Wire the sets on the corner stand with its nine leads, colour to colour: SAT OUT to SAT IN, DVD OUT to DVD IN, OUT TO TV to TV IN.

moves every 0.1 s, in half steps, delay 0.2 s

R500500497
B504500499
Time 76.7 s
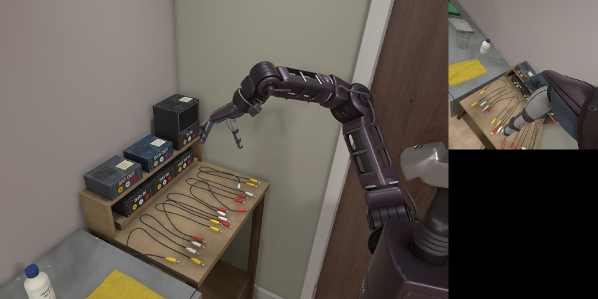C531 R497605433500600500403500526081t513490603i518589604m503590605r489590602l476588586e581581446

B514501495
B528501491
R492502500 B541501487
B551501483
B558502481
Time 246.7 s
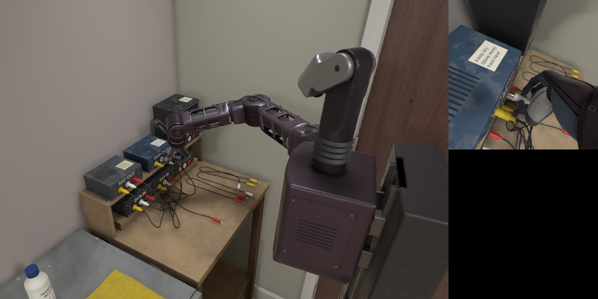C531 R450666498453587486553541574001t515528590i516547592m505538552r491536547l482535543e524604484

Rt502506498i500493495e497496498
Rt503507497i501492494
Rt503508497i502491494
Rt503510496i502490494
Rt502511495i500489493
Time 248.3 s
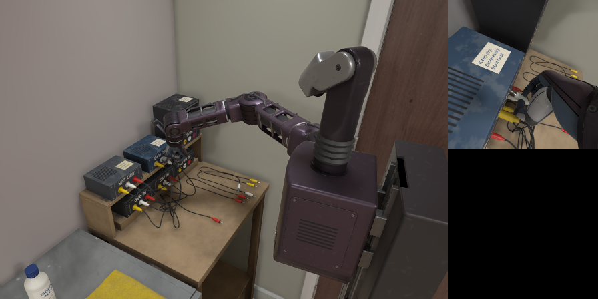C531 R449666499453587486554540574001t516529590i516546591m505538552r491536547l482535543e522603483

Rt500506498i501493497
Rt500505498i501494497
hold
hold
R501500498500494500500
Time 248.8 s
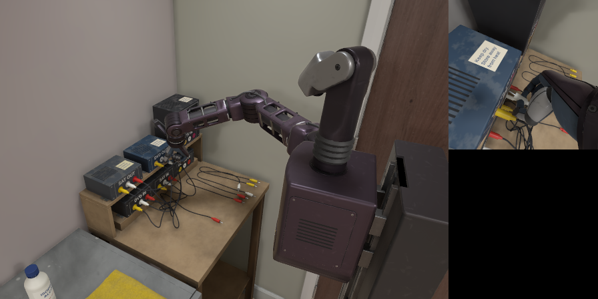C531 R450666498453587486554540574001t517528590i515547592m505538552r491536547l482535543e523601484

R501500498502488501500
R501500498501482503500
R501500498501478503500
R497498501501484503500
R495498501500492500500
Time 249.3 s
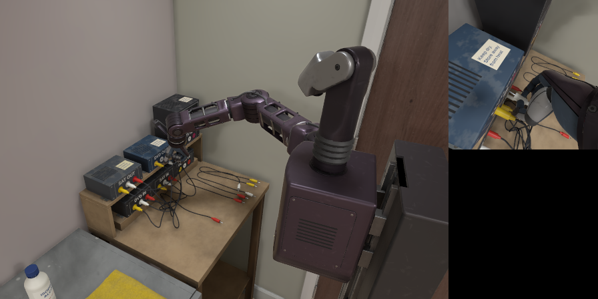C531 R450666498454587483548540578001t516528590i515547592m505538552r491536547l482535543e524601484

R492498502
R493498500
hold
R501498498502500501500
R501498498
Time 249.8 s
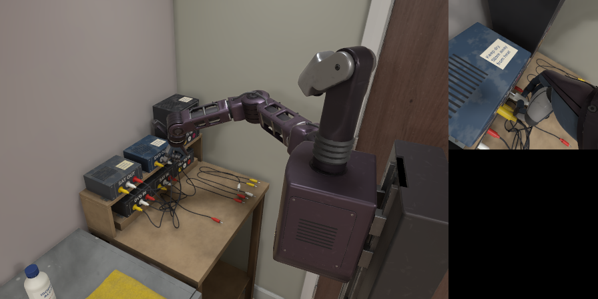C531 R449666499455587479541541581001t516528590i515547592m505538552r491536547l482535543e524602484

hold
hold
R499496497501504503500t500509496i502491494m500500501
R498496499501508503500t500511495i502489493
R496496500501508503500t500512495i502488493
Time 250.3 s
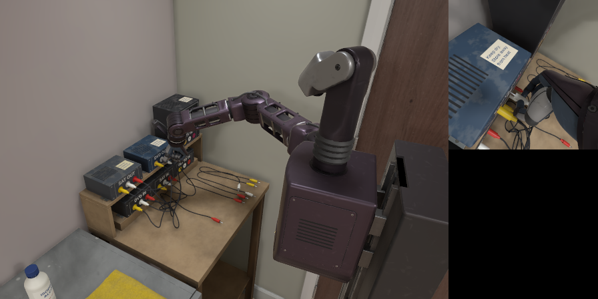C531 R449666499455587480541540582001t516528590i515547592m505538552r491536547l482535543e524602484

R493498500500506500500t501513494i502487492
R488498500500504500500t502515492i502484489m500500499
R486496501501504498500t503517490i503482487
R485496502501506498500t504520488i504481485
R486498503500508500500t504522486i505480483
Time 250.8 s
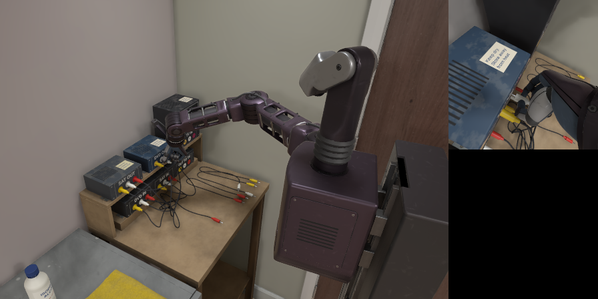C531 R447666499452586483546541579001t515529590i516547592m505538553r491536547l482535543e523602484

R485498502500508500500t505524484i506478481
R484498504500506500500
hold
hold
hold
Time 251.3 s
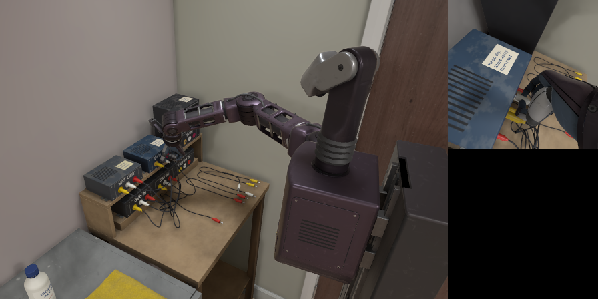C531 R446666500452587486551540576000t514530590i515547592m505537552r491536547l482535543e520602482

hold
R490498501
R487498502
hold
hold
R497500498
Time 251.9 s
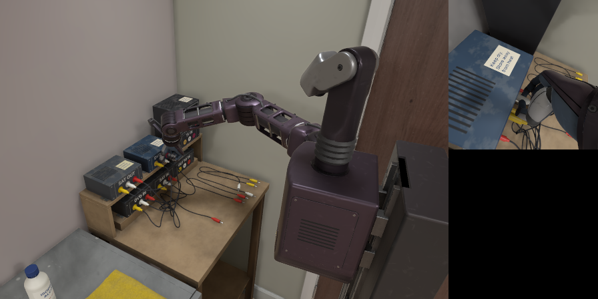C531 R445666500453587486551540576000t513530590i515547592m505537552r491536547l482535543e519603481

R505500496
R507500497
hold
hold
hold
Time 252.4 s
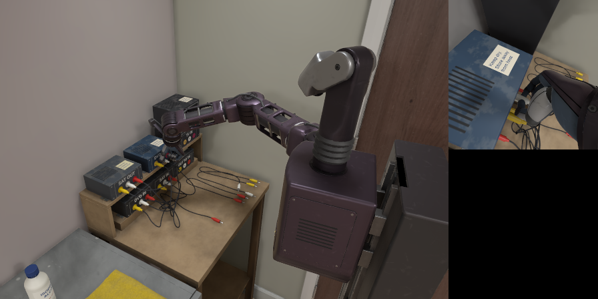C531 R446666500452587486550541576000t515530590i515547592m505537552r491536547l482535543e520602482

hold
R504500498
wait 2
Rt502513493i503487492
R503500499t499500500i500499500
Rt500498500i500502500
R501500498t500496500i499504500
